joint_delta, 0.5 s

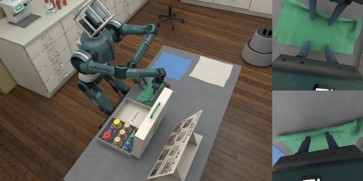R joints 95 -2 -122 55 -55 75 49, 507 3 16, -22 1 -98, -3 -100 -1, 50. L joints 101 9 -121 115 -121 69 116, 411 2 22, 47 -1 -88, -2 -100 0, 49. Torso joints 333. Base. Camera 1033 -1070 1343, -37 56 -74, 88 48 -8

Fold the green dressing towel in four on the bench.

R495500500497500498495501 L497497487471501477483500 T499
